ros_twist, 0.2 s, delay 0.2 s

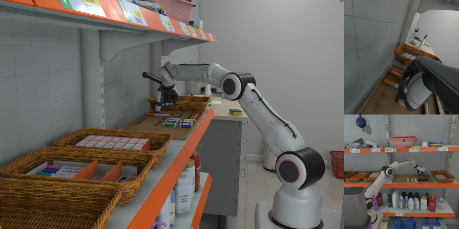R 690 -589 27, 30 -12 -95, 2 -99 13, 3, tips 24 49 154, 26 84 157, 9 61 105, -14 57 93, -30 55 85. Base. Camera 227 1095 357, 22 -96 -19, -97 -23 1

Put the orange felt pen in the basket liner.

twist: {linear: {x: 0.000, y: 0.000, z: 0.000}, angular: {x: 0.00, y: 0.00, z: 0.00}}
gripper: {position: 0.003}
thumb: {thumb_x: 0.000, thumb_y: 0.000, thumb_z: 0.000}
index: {index_x: 0.000, index_y: 0.000, index_z: 0.000}
middle: {middle_x: 0.000, middle_y: 0.000, middle_z: 0.000}
ring: {ring_x: 0.000, ring_y: 0.000, ring_z: 0.000}
little: {little_x: 0.000, little_y: 0.000, little_z: 0.000}
cmd_vel: {linear: {x: 0.000, y: 0.000}, angular: {z: 0.00}}
